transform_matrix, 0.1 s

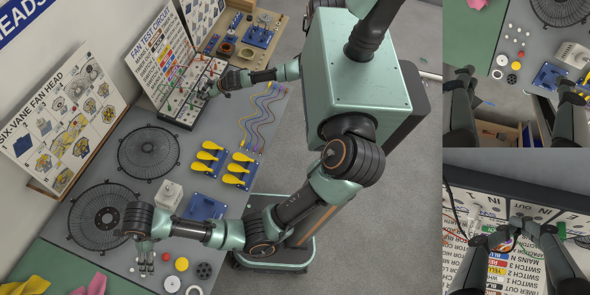R 446 -429 866, 62 -29 -73, 19 96 -21, 0, tips 0 -7 144, 12 -3 142, -12 13 147. L 529 341 1080, 0 0 -100, 0 -100 0, 126, tips 0 75 145, 12 -74 147, -12 -74 147. Base. Camera 355 581 2070, -1 -51 -86, -100 -5 5
right matrix: -0.762 0.195 0.617 0.446 0.014 0.958 -0.285 -0.429 -0.647 -0.209 -0.733 0.866; gripper: 0.000; thumb: 0.000 -0.007 0.144; index: 0.012 -0.003 0.142; middle: -0.012 0.013 0.147
left matrix: 1.000 0.000 -0.002 0.529 0.000 -1.000 -0.001 0.341 -0.002 0.001 -1.000 1.080; gripper: 0.126; thumb: 0.000 0.075 0.145; index: 0.012 -0.074 0.147; middle: -0.012 -0.074 0.147
base: 0.000 0.000 0.000

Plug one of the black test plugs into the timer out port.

right matrix: -0.765 0.195 0.614 0.445 0.015 0.958 -0.286 -0.430 -0.644 -0.210 -0.736 0.859; thumb: 0.000 0.018 0.129; index: 0.012 -0.017 0.133; middle: -0.012 -0.020 0.127
left matrix: 1.000 0.000 -0.003 0.530 0.000 -1.000 0.000 0.340 -0.003 0.000 -1.000 1.079
